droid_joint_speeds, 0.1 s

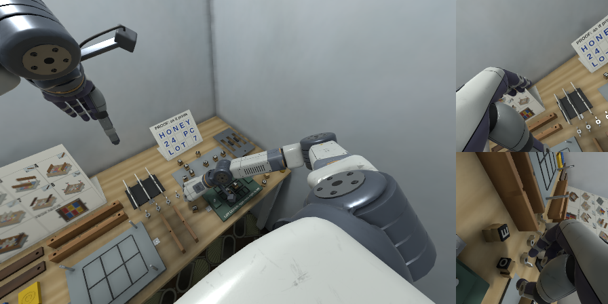R joints 36 54 -75 98 71 -17 -69, 508 -182 907, 57 1 -82, -1 100 1, 22, tips 15 21 124, 15 72 126, 6 43 74, -10 40 66, -22 39 59. L joints 103 12 -77 99 68 -101 82, 518 -46 1350, 0 0 -100, -100 0 0, 96, tips 15 12 123, 21 -106 124, 4 -106 125, -13 -107 122, -28 -104 102. Torso joints 884. Camera 110 -52 1595, 51 -44 -74, -65 -76 0

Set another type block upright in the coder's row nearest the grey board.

[-0.01, -0.06, -0.06, -0.12, 0.13, 0.08, -0.17, 0.77, 0.000, 0.000, 0.000, 0.000, 0.000, 0.000, 0.000, 0.000, 0.000, 0.000, 0.000, 0.000, 0.000, 0.000, 0.000, 0.00, 0.00, 0.00, 0.00, 0.00, 0.00, 0.00, 0.00, 0.000, 0.000, 0.000, 0.000, 0.000, 0.000, 0.000, 0.000, 0.000, 0.000, 0.000, 0.000, 0.000, 0.000, 0.000, 0.000]
